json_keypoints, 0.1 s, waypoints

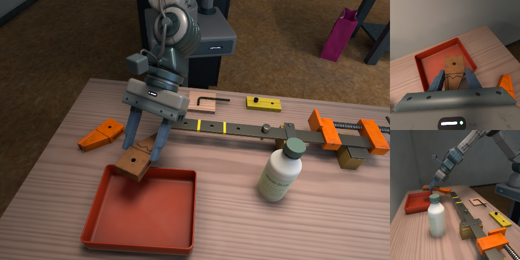R 741 -184 107, 55 -40 -74, -59 -80 0, 50. Camera 1030 -160 475, -65 18 -74, 20 98 5
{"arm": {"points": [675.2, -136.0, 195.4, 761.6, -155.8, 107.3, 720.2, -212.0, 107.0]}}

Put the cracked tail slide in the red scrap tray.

{"arm": {"points": [755.7, -130.0, 168.1, 836.3, -167.0, 81.1, 789.8, -211.7, 80.9]}}
